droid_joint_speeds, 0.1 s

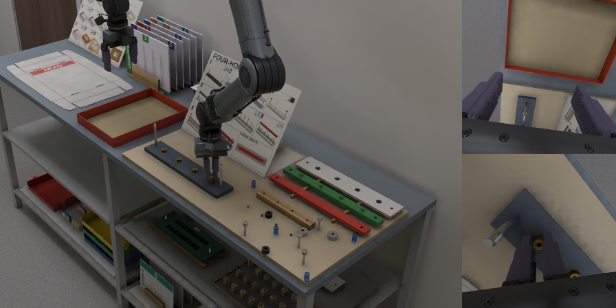R joints -14 39 -71 95 -2 -61 19, 32 -194 59, -7 -11 -99, -85 53 0, 15. L joints -44 78 -43 139 -4 -57 -5, 40 291 266, 0 0 -100, 100 0 0, 94. Torso joints 735. Base. Camera -1023 -1422 1145, 58 62 -53, 74 -67 2

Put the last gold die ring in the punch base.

[0.02, -0.05, 0.00, -0.11, 0.00, 0.06, -0.01, 1.00, 0.00, -0.01, 0.00, 0.00, 0.00, 0.00, -0.01, 0.00, 0.000, 0.000, 0.000, 0.00]
